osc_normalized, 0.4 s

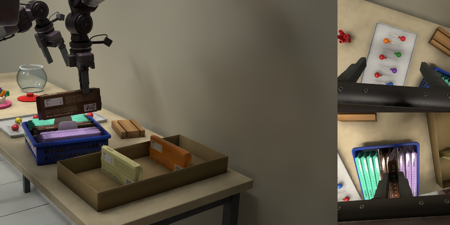R 325 -149 212, 7 -2 -100, -38 -92 -1, 18. L 450 161 241, 37 -6 -93, -2 -100 6, 110. Base. Camera -587 -1284 564, 73 62 -28, 66 -75 4

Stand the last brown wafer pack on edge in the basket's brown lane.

[-0.056, 0.015, -0.161, -0.009, 0.009, 0.001, 0.73, 0.000, 0.000, 0.000, 0.000, 0.000, 0.000, -1.00, 0.000, 0.000, 0.000]
